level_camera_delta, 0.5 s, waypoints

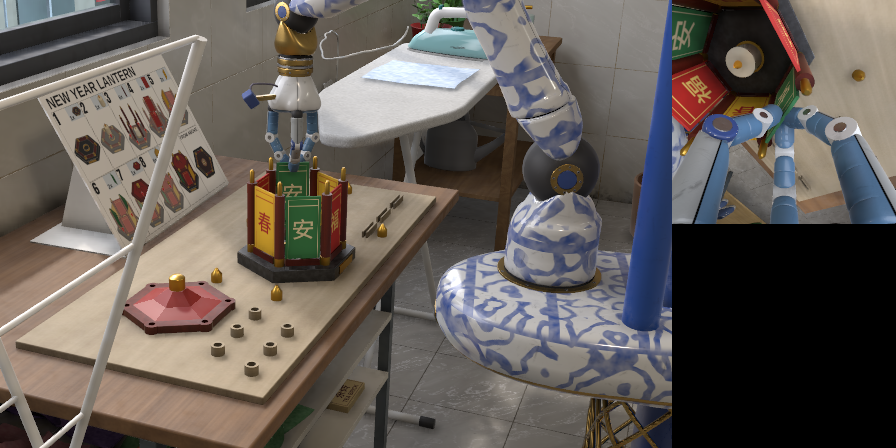R -58 505 1590, -1 100 -7, -16 7 98, 1, tips 0 -10 147, 5 4 146, -7 4 145. Base. Camera 671, 1 36 93, 100 -3 0

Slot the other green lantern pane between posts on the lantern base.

R499513501500500500499t500507496i494495496m506496496 B500500500
